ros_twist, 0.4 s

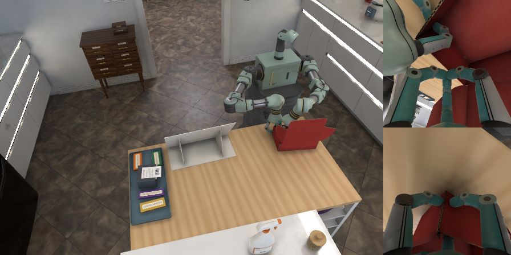R 471 -193 22, 24 -2 -97, 10 100 0, 11, tips 0 -18 130, 13 7 128, -6 7 132. L 547 -208 97, -4 -43 -90, 33 84 -42, 0, tips 0 7 133, 7 -4 133, -7 -4 134. Base. Camera 1558 -893 1370, -69 9 -72, 21 97 -8

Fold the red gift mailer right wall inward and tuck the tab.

right_twist: {linear: {x: 0.000, y: 0.000, z: 0.000}, angular: {x: 0.00, y: 0.00, z: 0.00}}
right_gripper: {position: 0.000}
right_thumb: {thumb_x: 0.000, thumb_y: 0.000, thumb_z: 0.000}
right_index: {index_x: 0.000, index_y: 0.000, index_z: 0.000}
right_middle: {middle_x: 0.000, middle_y: 0.000, middle_z: 0.000}
left_twist: {linear: {x: 0.006, y: -0.028, z: -0.040}, angular: {x: 0.00, y: 0.00, z: -0.27}}
left_gripper: {position: 0.000}
left_thumb: {thumb_x: 0.000, thumb_y: 0.002, thumb_z: 0.001}
left_index: {index_x: 0.000, index_y: 0.000, index_z: 0.000}
left_middle: {middle_x: 0.000, middle_y: 0.000, middle_z: 0.000}
cmd_vel: {linear: {x: 0.000, y: 0.000}, angular: {z: 0.000}}
